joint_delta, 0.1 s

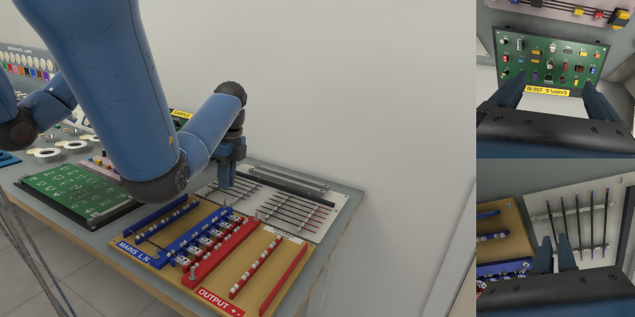R joints -17 16 90 0 -105 105, 512 -86 843, 0 0 -100, 100 4 0, 13. L joints 3 9 121 0 -100 -3, 551 239 985, 50 3 -87, -1 100 3, 94. Torso joints 692. Base. Camera -60 -505 1223, 76 51 -40, 58 -82 5

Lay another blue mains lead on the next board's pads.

R500500494500506500500 B500500500
